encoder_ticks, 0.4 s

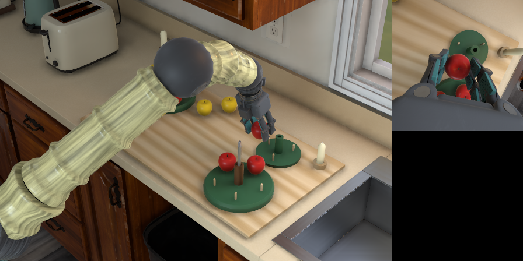R joints 140 33 13 92 -53 -40 31, 859 -427 1029, 31 -5 -95, -15 -99 0, 48. Torso joints 635. Camera -480 -1105 2112, 67 45 -59, 54 -84 -2
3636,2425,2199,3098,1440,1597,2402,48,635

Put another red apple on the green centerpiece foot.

3727,2583,2186,3169,1384,1548,2171,38,637
